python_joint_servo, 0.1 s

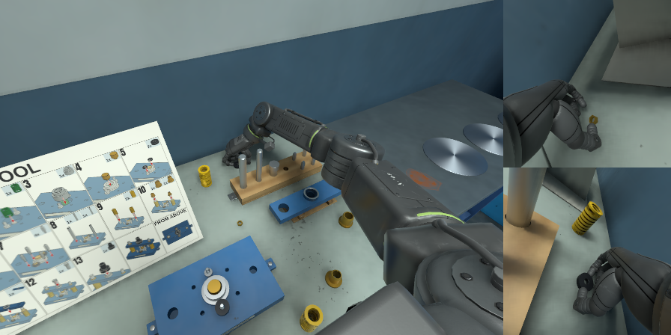R joints 65 33 -68 43 106 -64 -73, 633 -248 -3, 0 0 -100, 37 93 0, 13, tips 15 21 90, 14 56 91, 5 37 58, -8 33 52, -17 33 47. L joints 76 63 -100 64 123 -37 -48, 578 440 11, 0 0 -100, -87 49 0, 19, tips 13 -17 91, 14 -61 92, 5 -36 62, -8 -34 56, -18 -32 50. Torso joints 714. Base. Head -27 46. Camera 125 -36 556, 62 -32 -72, -46 -89 0
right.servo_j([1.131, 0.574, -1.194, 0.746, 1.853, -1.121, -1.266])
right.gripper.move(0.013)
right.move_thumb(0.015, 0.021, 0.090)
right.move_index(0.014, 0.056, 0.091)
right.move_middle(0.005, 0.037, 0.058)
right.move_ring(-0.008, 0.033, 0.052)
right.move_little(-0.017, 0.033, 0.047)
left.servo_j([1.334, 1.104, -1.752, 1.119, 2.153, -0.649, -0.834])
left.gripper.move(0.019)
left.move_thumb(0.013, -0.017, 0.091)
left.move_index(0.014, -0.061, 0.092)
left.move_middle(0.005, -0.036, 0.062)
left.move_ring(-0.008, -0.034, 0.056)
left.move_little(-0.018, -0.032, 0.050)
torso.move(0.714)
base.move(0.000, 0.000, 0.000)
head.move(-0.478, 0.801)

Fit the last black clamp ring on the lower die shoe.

right.servo_j([1.148, 0.600, -1.196, 0.799, 1.844, -1.132, -1.223])
right.gripper.move(0.000)
right.move_thumb(0.015, 0.027, 0.088)
right.move_index(0.016, 0.049, 0.089)
right.move_middle(0.005, 0.037, 0.056)
right.move_ring(-0.008, 0.033, 0.051)
right.move_little(-0.017, 0.033, 0.045)
left.servo_j([1.334, 1.106, -1.752, 1.120, 2.153, -0.649, -0.833])
left.move_little(-0.018, -0.033, 0.050)
